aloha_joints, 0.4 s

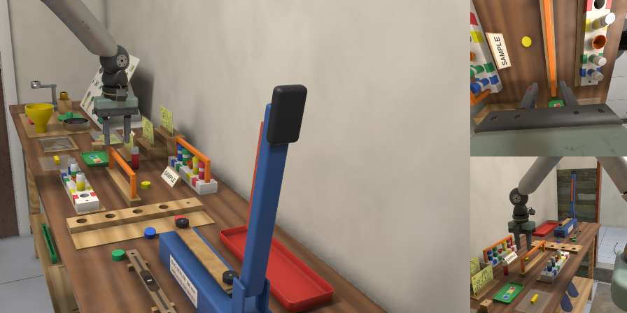R joints 6 30 16 109 -12 43 -73, 525 57 118, 0 0 -100, -100 0 0, 44. Torso joints 482. Base. Camera 191 -1245 537, 45 83 -33, 88 -47 5
[0.109, 0.532, 0.283, 1.894, -0.209, 0.747, -1.276, 0.40, 0.482, 0.000, 0.000, 0.000]

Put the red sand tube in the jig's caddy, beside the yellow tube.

[-0.005, 0.692, 0.274, 1.641, -0.232, 0.838, -1.194, 0.40, 0.482, 0.000, 0.000, 0.000]
